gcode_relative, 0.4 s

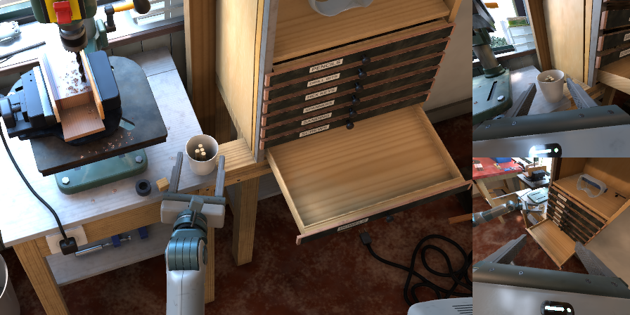R 448 -379 397, 57 52 -64, 68 -74 0, 128. L 772 95 50, 89 -41 -20, -42 -91 0, 80. Camera -92 366 1519, 49 -20 -85, -34 -94 2

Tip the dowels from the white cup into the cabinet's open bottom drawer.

T1 G91 G1 X-0.5 Y0.0 Z0.2
T2 G91 G1 X12.8 Y-6.0 Z-2.1 A-0.1 B-0.2 C-0.1 S80.4
